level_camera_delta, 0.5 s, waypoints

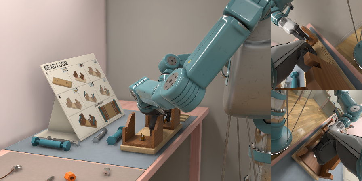R 122 424 1614, 0 100 1, -21 0 -98, 0, tips 21 44 80, 18 45 124, 6 44 74. L 76 458 1500, 1 100 6, -35 6 -93, 8, tips 18 -30 103, 18 -64 106, 6 -43 73. Base. Camera 471, 0 19 98, 100 0 0

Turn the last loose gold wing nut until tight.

R493501495500500500500t500500500i498507502m500500500 L501511498500500499504t500502503i500498502m500500499 B500500500
